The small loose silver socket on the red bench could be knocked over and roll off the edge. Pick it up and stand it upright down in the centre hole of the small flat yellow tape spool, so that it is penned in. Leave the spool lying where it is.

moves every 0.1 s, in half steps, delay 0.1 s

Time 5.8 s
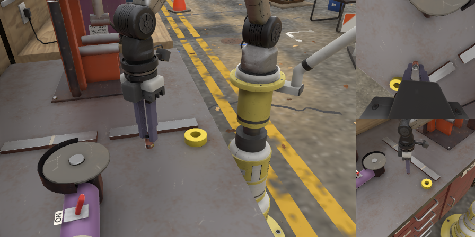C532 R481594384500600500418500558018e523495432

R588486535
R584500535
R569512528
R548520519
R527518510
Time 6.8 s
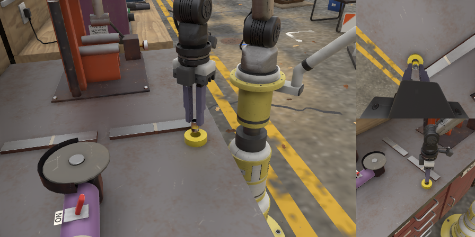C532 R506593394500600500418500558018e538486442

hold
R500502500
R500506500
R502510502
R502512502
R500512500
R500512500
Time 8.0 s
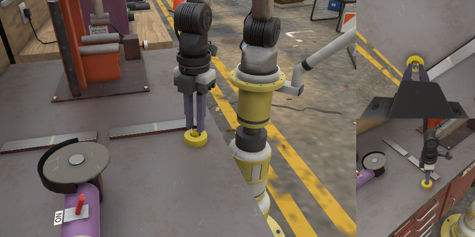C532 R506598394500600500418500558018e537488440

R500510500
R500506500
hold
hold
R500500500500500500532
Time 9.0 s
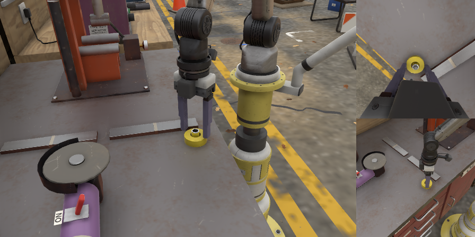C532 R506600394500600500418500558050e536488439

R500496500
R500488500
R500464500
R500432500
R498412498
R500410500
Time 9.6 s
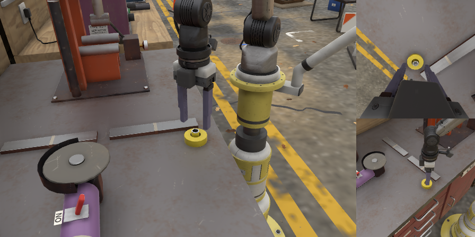C532 R506589394500600500418500558050e540484445

R500426500
R500454500
R500478500
hold
hold
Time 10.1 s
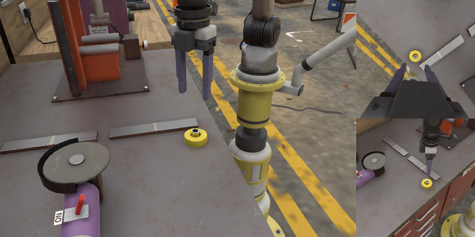C532 R506575394500600500418500558050e543481449

hold
hold
hold
hold
hold
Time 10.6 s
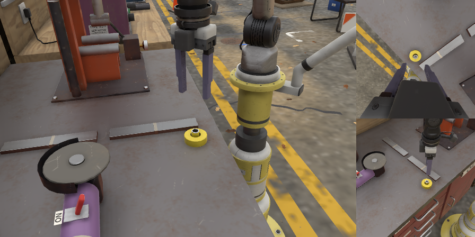C532 R506575394500600500418500558050e543481449

hold
hold
hold
hold
hold
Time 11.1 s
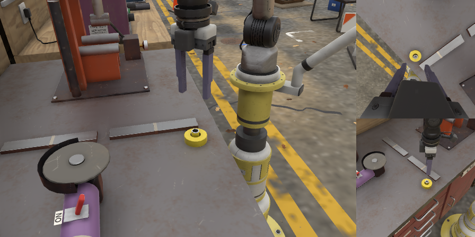C532 R506575394500600500418500558050e543481449

done
